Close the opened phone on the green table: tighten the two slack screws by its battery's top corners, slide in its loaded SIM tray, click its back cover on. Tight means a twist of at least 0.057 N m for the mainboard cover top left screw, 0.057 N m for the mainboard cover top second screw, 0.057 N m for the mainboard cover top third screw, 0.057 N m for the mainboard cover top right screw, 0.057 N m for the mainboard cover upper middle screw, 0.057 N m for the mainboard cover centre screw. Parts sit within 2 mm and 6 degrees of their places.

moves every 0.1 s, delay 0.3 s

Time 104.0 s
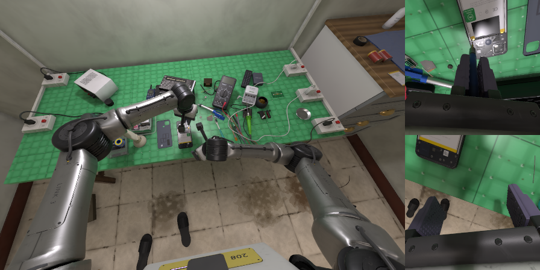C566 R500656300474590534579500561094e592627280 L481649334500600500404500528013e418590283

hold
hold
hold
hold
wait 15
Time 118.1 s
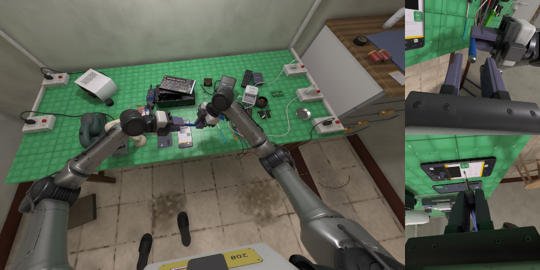C566 R495643322447583482532500405012e573636278 L476628316578557526554418518030e384616247

R506517509517456494500
R506518509517453493500
R506518510517452493500 L500500500
R506517512518453494500
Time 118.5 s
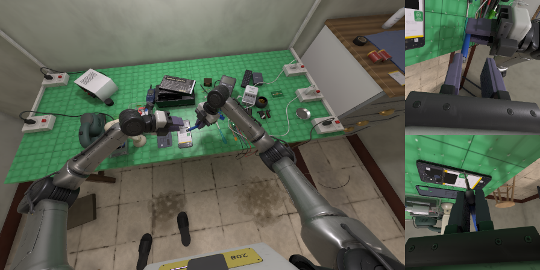C566 R496648325461589475568510428012e572630283 L476628316578557526554418518030e384616247

R506517512518453494500
R505518511516456494500
R504518509512465495500
R503518507509475497500
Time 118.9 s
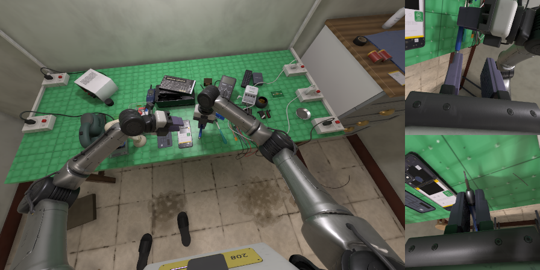C566 R499656329487597482599512493012e570623290 L476628316578557526554418518030e384616247

R501516504505487499500
R500513501502496499500
R500509500
R500505500500500500500
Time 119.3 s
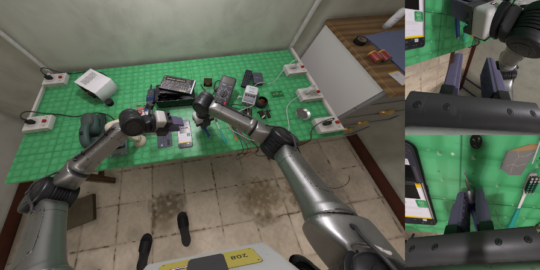C566 R501664334500600498588501547012e570620292 L476628316578557526554418518030e384616247

hold
R500500500500500500508
hold
hold
